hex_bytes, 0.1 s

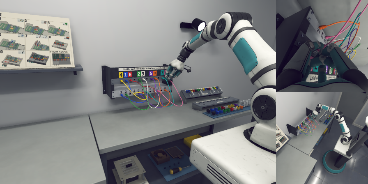R 233 192 1059, -44 89 14, -73 -26 -63, 7, tips 0 -6 144, -15 4 114, 5 10 149, -8 14 151, 20 7 89. Base. Camera 1308, 0 27 96, 100 -2 0

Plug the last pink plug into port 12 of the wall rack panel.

8037F0806800800800FFF800800800800800800800800800800800800800800800800800800
